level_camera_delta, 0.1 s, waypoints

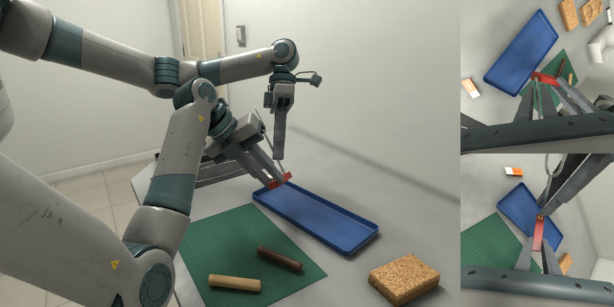R 80 346 607, 60 79 11, 78 -55 -30, 21. L 104 324 690, -12 87 -48, -3 -48 -88, 16. Camera 476, -2 41 91, 100 6 0

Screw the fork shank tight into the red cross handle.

R499499500500500499479 L498502504462422543500
